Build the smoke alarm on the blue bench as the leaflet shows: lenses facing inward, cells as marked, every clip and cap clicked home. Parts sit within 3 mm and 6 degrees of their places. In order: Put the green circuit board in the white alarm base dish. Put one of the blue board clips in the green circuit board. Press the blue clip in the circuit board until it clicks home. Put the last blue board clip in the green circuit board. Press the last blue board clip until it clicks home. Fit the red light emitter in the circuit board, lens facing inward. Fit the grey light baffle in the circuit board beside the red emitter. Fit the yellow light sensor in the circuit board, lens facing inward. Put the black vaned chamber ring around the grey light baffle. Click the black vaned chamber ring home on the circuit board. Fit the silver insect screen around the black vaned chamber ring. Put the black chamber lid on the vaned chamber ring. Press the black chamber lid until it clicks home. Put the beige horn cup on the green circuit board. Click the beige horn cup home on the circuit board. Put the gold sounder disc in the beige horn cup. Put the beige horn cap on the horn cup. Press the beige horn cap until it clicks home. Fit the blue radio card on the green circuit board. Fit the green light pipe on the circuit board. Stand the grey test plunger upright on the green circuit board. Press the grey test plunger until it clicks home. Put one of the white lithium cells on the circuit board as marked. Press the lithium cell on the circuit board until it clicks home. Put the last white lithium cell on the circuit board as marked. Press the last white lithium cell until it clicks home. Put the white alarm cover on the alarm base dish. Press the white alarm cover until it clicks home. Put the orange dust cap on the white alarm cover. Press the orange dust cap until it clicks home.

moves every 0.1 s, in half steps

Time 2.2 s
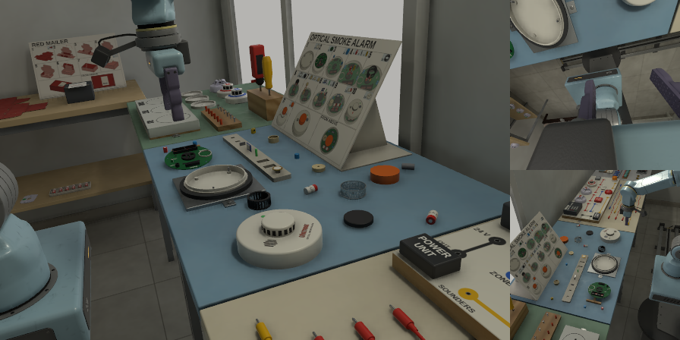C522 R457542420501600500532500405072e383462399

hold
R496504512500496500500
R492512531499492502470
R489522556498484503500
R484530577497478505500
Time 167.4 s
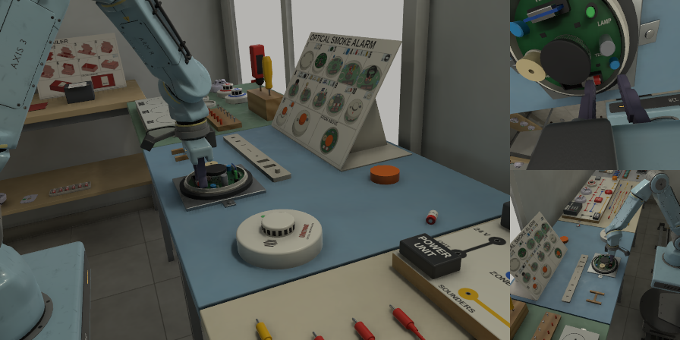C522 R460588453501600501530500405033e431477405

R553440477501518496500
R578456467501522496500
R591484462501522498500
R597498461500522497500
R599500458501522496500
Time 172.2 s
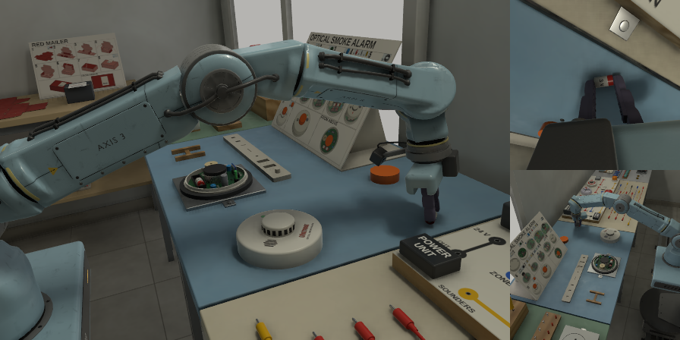C522 R565594407513599492447500415025e479528395

hold
hold
R497476500500496500500
R489454505500492500500
R466442517500486500500e472434495
R441446534500482500500
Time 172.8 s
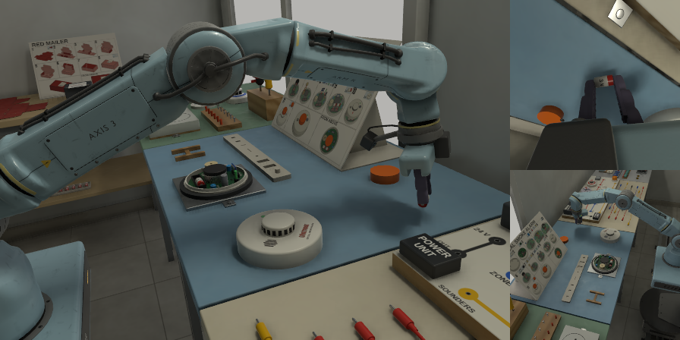C522 R560584410514599493454500411025e476521395

R420460543500480500500
R411484549500480500500
R405498550499480502500
R404498552499478502500
R404496552500478500500
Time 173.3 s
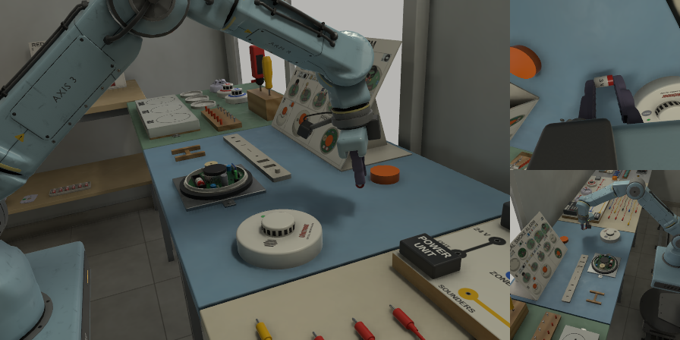C522 R535581423515599496472500404025e460498397

R405498550502480501500
R404498552500480503500
R405498550499478502500
R402498551500478500500
R402498551500478500500
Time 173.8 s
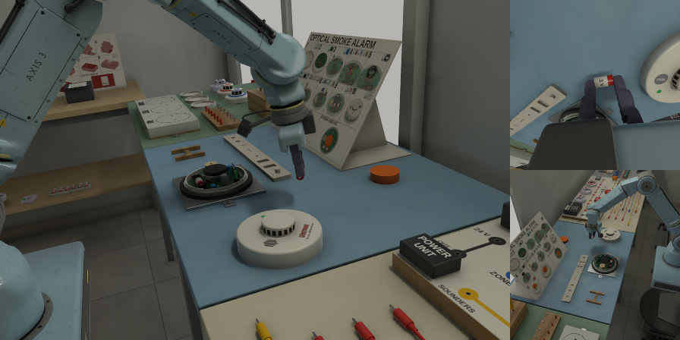C522 R509580437515599499491501400025e446485400

R404498552500478500500
R405498550500480500500
R405498550499480502500
R405498550499478502500e461480509
R407498551500478500500
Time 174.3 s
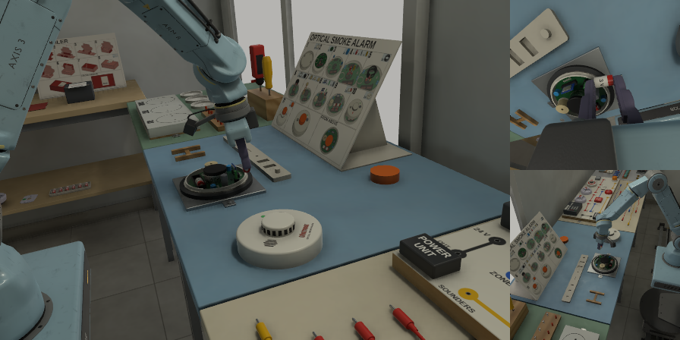C522 R483580451515599502512500401025e433478404

R406498548500480500500
R404500552500480500500
R412502548500480500500
R425506540500482500500
R441514531500486500500
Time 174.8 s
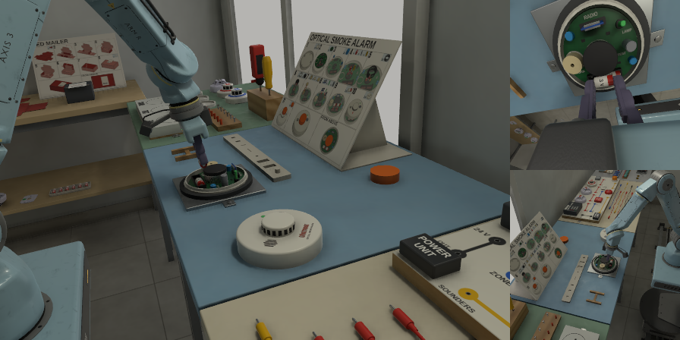C522 R460580463515599505529500404025e423475408

R467520518499492502500
R486522510500496503500
R496516502502498501500
R498508499
R500502500
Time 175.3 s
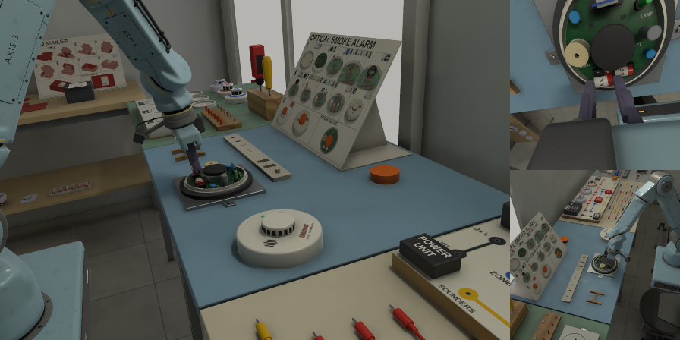C522 R456584465514599505532500405025e423476411

hold
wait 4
R500510500
R500518500
R498518499
R498514499
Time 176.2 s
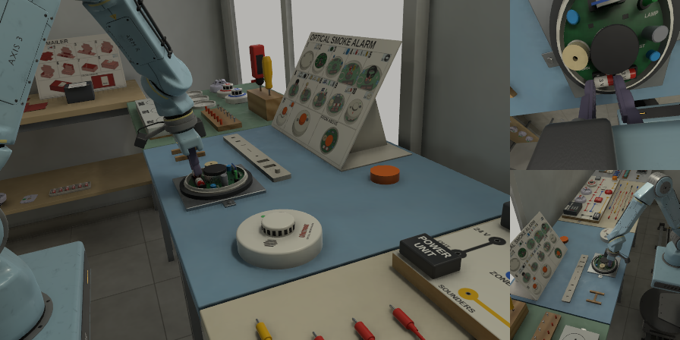C522 R456587465514599505532501405025e424477413

hold
hold
R500502500
hold
R500502500500500500510
R500502500500500500505
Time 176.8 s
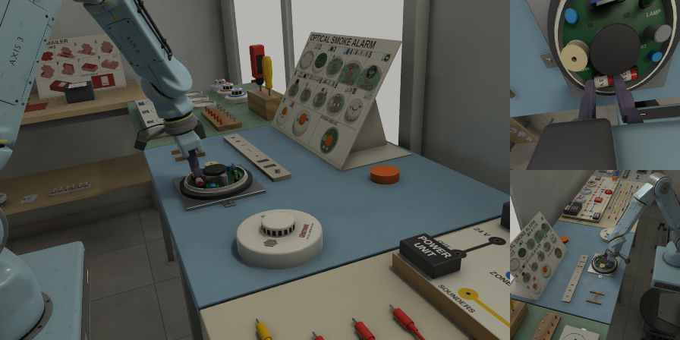C522 R456588465514599505532500405027e424477414

hold
hold
R500498500
R499490502
R498484503
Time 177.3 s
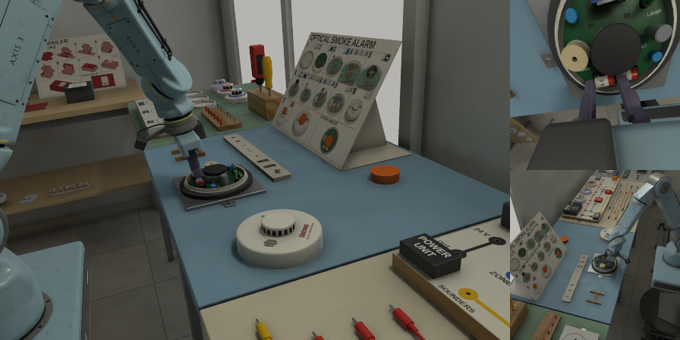C522 R456587465514599505532500405030e424477413

R498486506498500503500
R496494512496500509500
R494502523494502518500
R490504527494504523500
R493508520496502517500
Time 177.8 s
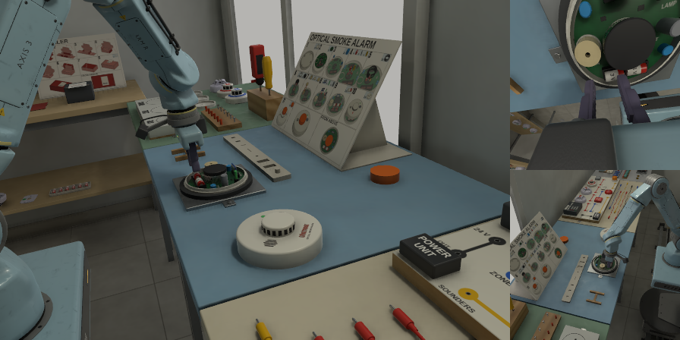C522 R455586470503600501530500405030e428480415

R497510508
R500516500
R500522500
R500530500
R500532500
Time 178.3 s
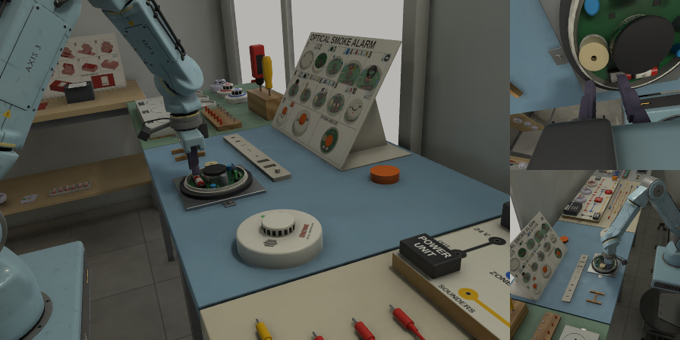C522 R454589471501600500530500405030e430482417

R501532498
hold
hold
R500512500
R500494500505496503500
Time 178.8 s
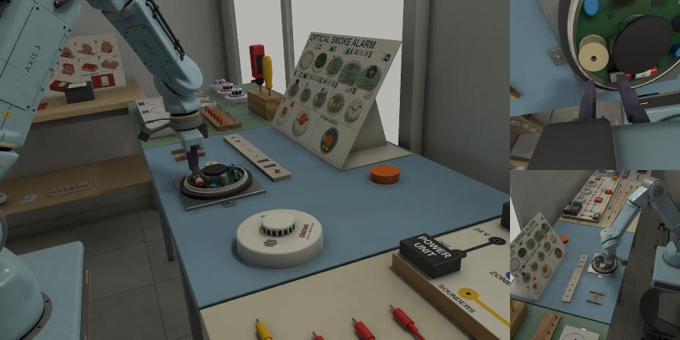C522 R454589471502600498530497405030e430482418

R504474498506474502500
R510456497506450502484
R518454496503436502500
R526464494502432501500
R536472491500432500500e528502468
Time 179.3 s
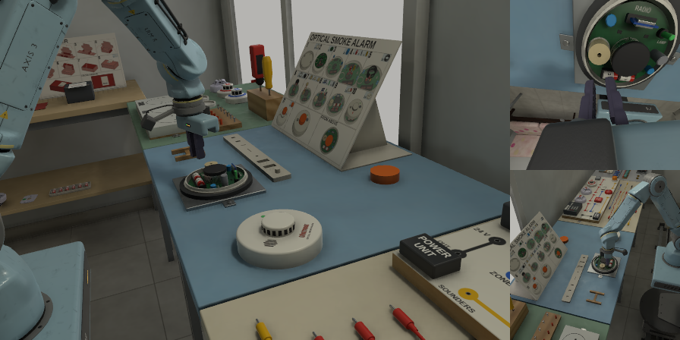C522 R458580470500600500568500427014e432480410

R541480487500432500500
R547490487500432500500
R545496488500432500500
R547500487500432500500
R544508487500430500500
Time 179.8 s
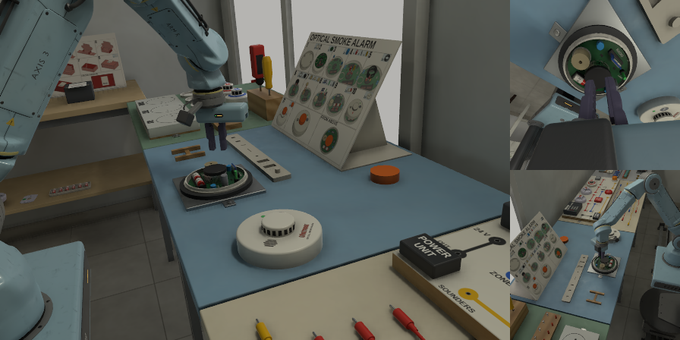C522 R470577466500600500598500482014e441483404

R540520489501432498500
R530530492501438498500
R518528496500454500500
R507524497500470500500
R500516500500486500500
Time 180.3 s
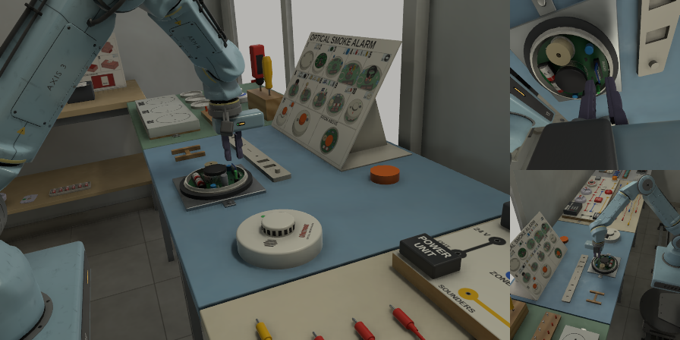C522 R477583464501600500595499530014e449488402

R500508500
hold
hold
hold
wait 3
R500512500
